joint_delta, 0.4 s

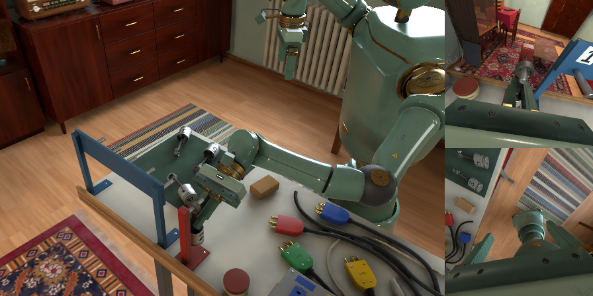R joints 134 5 -96 88 -90 107 -134, 405 56 1140, 0 0 -100, 0 -100 0, 110. L joints 69 48 -57 83 35 -98 108, 665 508 993, 59 69 -42, 76 -65 -1, 11. Torso joints 282. Camera 649 1024 1606, -6 -78 -62, -100 5 3

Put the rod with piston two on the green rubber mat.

R501500500500500500500500 L487511501575535419551489
